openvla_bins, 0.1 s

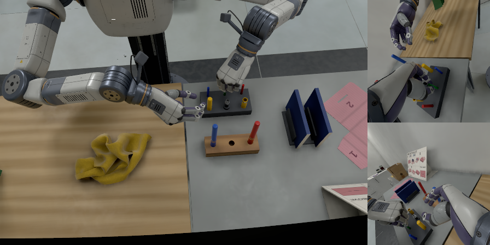R 35 -57 825, 75 -15 64, 51 76 -41, 24, tips 15 27 124, 24 66 125, 7 66 125, -10 40 66, -22 39 59. L 132 -113 942, 5 46 89, 66 -68 31, 0, tips 15 -37 124, 16 -55 125, 6 -44 66, -10 -41 59, -21 -41 53. Base. Camera 868, -4 -46 -89

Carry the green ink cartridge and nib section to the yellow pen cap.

134 126 134 128 128 128 65 128 128 128 128 128 128 128 128 128 128 128 128 128 128 128 128 126 124 128 128 128 0 128 128 128 128 128 128 128 128 128 128 128 128 128 128 128 128 128 128
